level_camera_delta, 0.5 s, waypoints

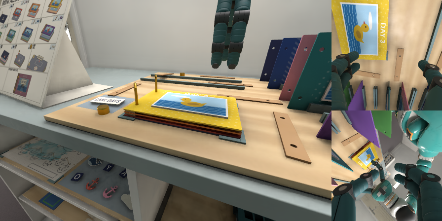R 268 -103 172, -85 50 -17, -28 -70 -66, 27, tips 0 -23 146, 12 22 146, -12 22 147. L 110 14 273, 1 100 -1, 37 0 93, 108, tips 0 68 145, 12 -58 146, -12 -58 147. Base. Head 13 25. Camera 898, 0 42 91, 100 0 0

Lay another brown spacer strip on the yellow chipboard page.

R550500430539497483501i500500500m500500500 L576500520501500499461t500481500i500523500m500523500 B500500500
